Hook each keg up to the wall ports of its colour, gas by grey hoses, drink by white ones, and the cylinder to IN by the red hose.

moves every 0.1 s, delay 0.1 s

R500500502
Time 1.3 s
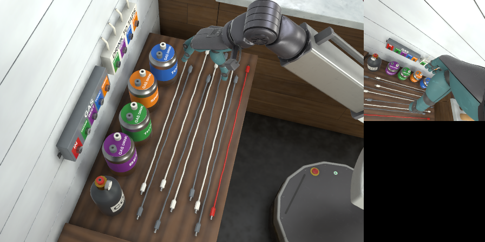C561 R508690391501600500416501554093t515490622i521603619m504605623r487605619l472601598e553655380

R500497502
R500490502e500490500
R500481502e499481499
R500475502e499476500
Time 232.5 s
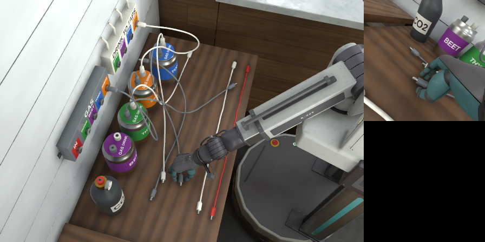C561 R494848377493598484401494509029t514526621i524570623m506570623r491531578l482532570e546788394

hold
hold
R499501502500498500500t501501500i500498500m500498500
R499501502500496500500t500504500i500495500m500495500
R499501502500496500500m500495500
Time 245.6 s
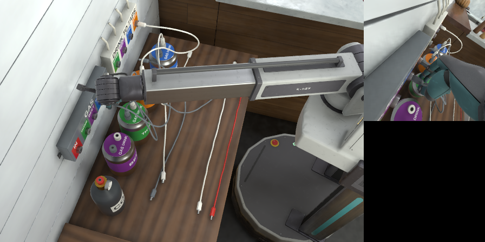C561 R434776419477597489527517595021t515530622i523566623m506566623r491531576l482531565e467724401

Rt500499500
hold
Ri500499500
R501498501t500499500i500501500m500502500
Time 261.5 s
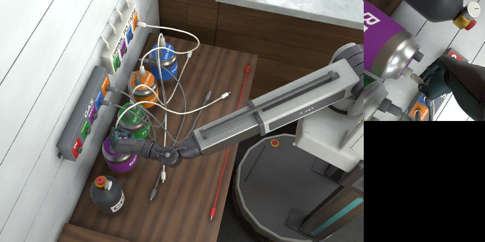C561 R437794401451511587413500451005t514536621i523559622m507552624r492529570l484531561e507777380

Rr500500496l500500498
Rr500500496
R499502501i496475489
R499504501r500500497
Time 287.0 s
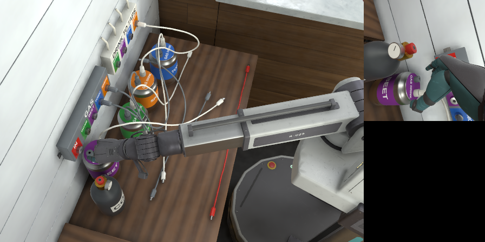C561 R428793377470583547407484468058t515495622i515599620m506536587r492532579l482532571e493751371

R493510509521480501500
R494510509520482502500
R495508508517485502500
R497506506512490501500
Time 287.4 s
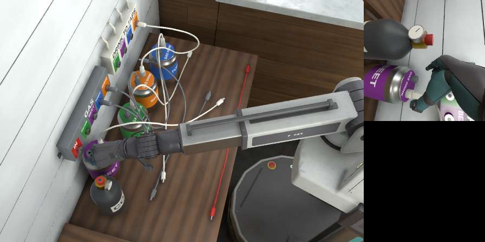C561 R425796381455568558418494443058t515495622i515599620m506536587r492532579l482532571e493756374

hold
hold
hold
R498503503
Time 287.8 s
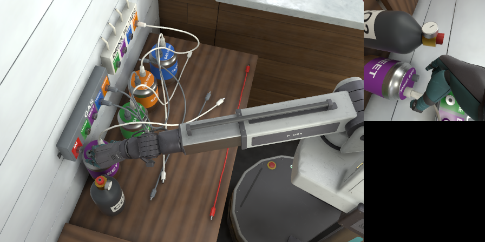C561 R424797382449562560424500435058t515495622i515599620m506536587r492532579l482532571e494759375

R495506505500499500500
R493510508
R492513510
R491513511
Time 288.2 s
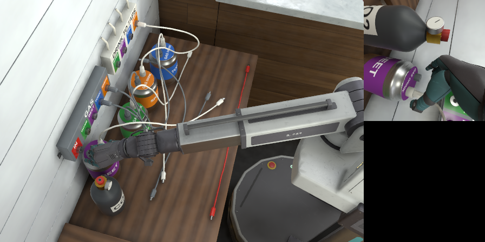C561 R421801385449561560424501435058t515495622i515599620m506536587r492532579l482532571e491762377

R491511510
R494509508500499500500
R496506505
hold
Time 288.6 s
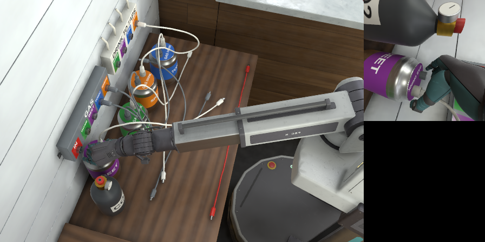C561 R419805388448561560425501434058t515495622i515599620m506536587r492532579l482532571e488765380

hold
hold
R501500502t500503500i500497501
Rt500504500i500496501
Rt500504500i500496501
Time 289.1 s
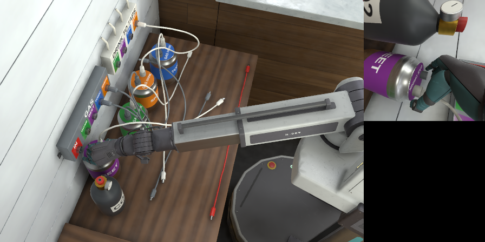C561 R419805388448561560425501434055t515497622i516597621m506536587r492532579l482532571e488766380

R500500501t500505500i500496501
Rt500505500
hold
Rt500504500i500496501
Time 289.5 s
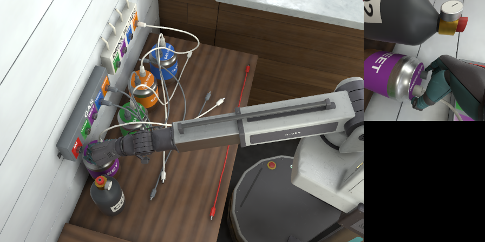C561 R419805388448561560425501434046t515503622i516592622m506536587r492532579l482532571e488766380

Rt500504500i500496501
Ri500495501
Rt500511500i500488501m500500499r500499498l500500499
Rt501529497i501470500m500498496r500499496l501500497
Rt503544490i504454494l502499496
R501499502t503545489i504454493m500498496r500499496l502499496
R501498502t503547487i504452492m500498496r500499496l502499496
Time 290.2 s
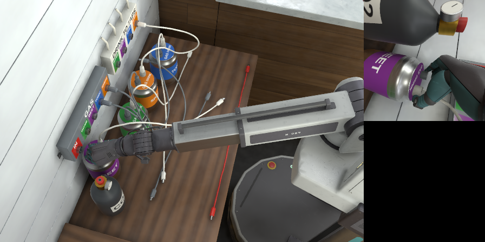C561 R419805388448561560425500434041t516506622i516589622m506534583r492531575l483531567e488766380

R501497501m500498496r500499496l501499496
R501495501m500499496r500499496l501499496
R502495501t502545487m500499496r500499496l501499496
R502494501m501499496r500499496l501500497
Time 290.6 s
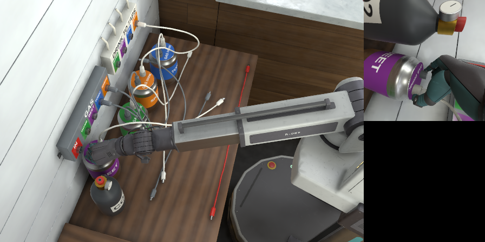C561 R419805388448562560425501434039t517508623i517590622m506533578r492529571l484530561e489765380

R502494501m501499496r500499496
R502494500m500499496r500499496l500501499
R502494500
Ri502449491m500500497r500500496l500501499
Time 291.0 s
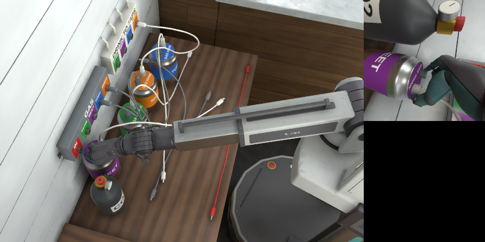C561 R419804388449562560425501434038t519508623i518590622m507531573r492528567l483530559e489764381

hold
hold
R503498499500500500500m500501498r499500497l500500499
hold
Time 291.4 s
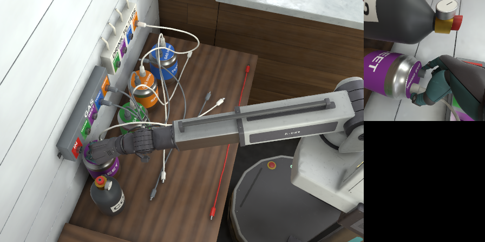C561 R419803389448561559424499434038t521508623i528590623m507532571r492528565l483531557e489764381

R503498499
R503496499t499544487
R503495499
R503495499t500544487
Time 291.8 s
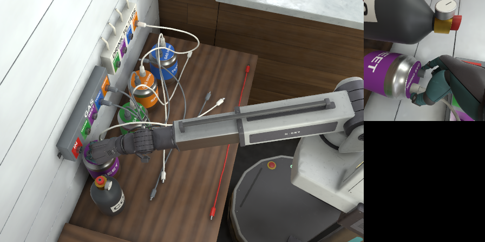C561 R419803388448561559424498435038t522508623i529589623m507532570r492528564l483531556e489764381

R503494499
hold
R502495499t500545486i490449490
hold
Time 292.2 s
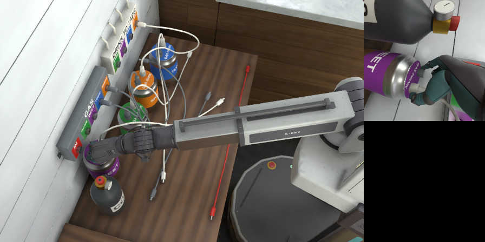C561 R419803388448561559424499435039t523508623i528589623m507532570r492528564l483531556e489764381

hold
Rt499545487i498451491
R500496502
Rt494540487i496460490
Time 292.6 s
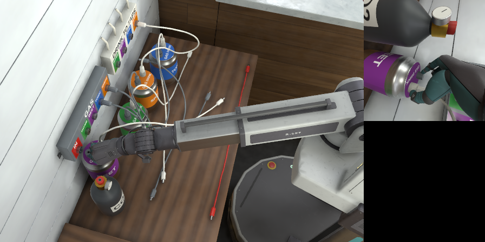C561 R421801388448561559425500434008t528520621i524553620m507532570r492528564l483531556e491762380

Rt493541483i497482490r500501499
Rt493540483
Ri503486491
hold
